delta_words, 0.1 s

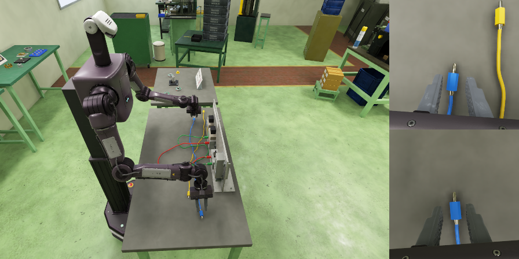R 52 1009 551, 5 91 -42, -99 0 -13, 30. L 12 1009 1349, 3 91 42, 100 0 -8, 30. Base. Camera 1060, 1 65 76, 100 -2 0

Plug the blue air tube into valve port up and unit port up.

R down 3 tipaway 0 L down 1 ccw 1 B500500500
